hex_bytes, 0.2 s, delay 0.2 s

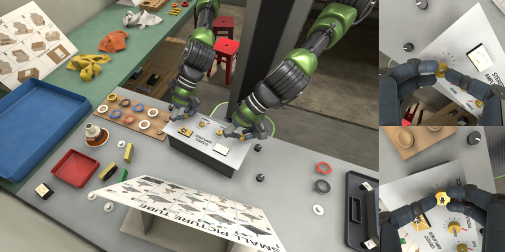R -36 582 460, -1 100 0, 70 0 71, 12, tips 0 -15 129, 12 14 131, -12 13 130. L 148 552 347, 0 100 0, -97 0 -23, 9, tips 0 13 129, 12 -13 130, -12 -14 131. Base. Camera 703, -3 81 58, 100 4 0

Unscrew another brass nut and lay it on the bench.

800800800800800800FFF8008008008008008008008008009066CF83F7FA80F669FFF800800800800800800800800800800800800
